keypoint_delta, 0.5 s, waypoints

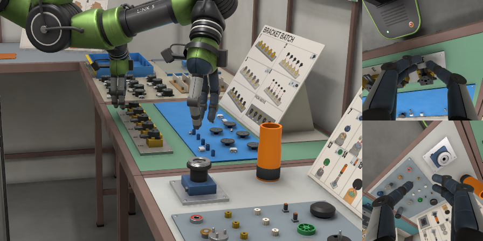R 45 318 1119, 0 100 0, 32 0 95, 38, tips 0 -28 145, 12 27 147, -12 27 147. L -177 465 1776, 1 100 -6, 10 6 99, 12, tips 0 16 145, 12 -10 144, -12 -17 147. Base. Camera 1311, 0 28 96, 100 -2 0

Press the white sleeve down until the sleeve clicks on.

R500500500499500496502500504t500500500i500500500m500500500 L492501495497501518501500488t500507501i500489502m500497500 B500500500
